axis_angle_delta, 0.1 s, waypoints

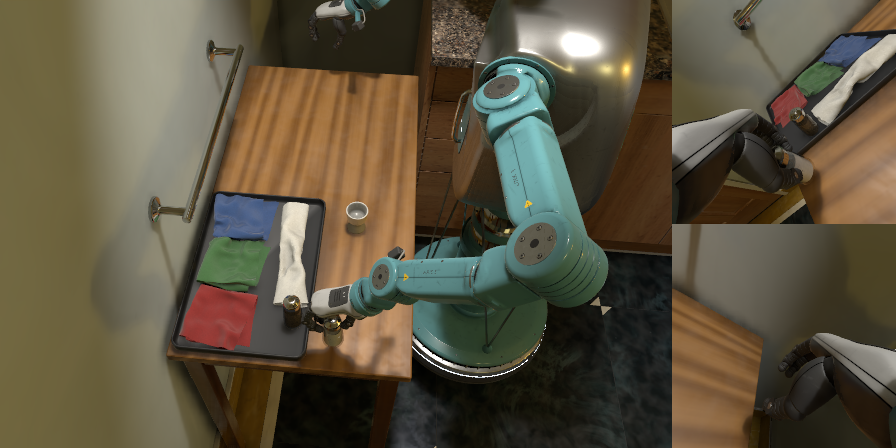R 567 -258 122, 14 -2 -99, 98 -12 14, 45, tips 15 16 124, 21 77 125, 4 77 125. L 263 509 104, 0 0 -100, -97 -25 0, 29, tips 16 -24 124, 21 -67 125, 4 -70 126. Base. Camera 83 983 1107, 20 -56 -81, -94 -34 0

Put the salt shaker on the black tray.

right position: 0.0 0.0 0.0; rotation: 0.30 -0.06 -0.95 0.6; gripper: 4.5; thumb: 0.0 0.0 0.0; index: 0.0 -0.1 0.0; middle: 0.0 -0.1 0.0
left position: 5.4 1.2 -0.4; rotation: 0.24 -0.35 -0.90 0.9; gripper: 1.5; thumb: 0.1 -1.4 -0.3; index: -0.1 0.8 -0.2; middle: 0.0 0.7 -0.2
base: 0.0 0.0 0.0
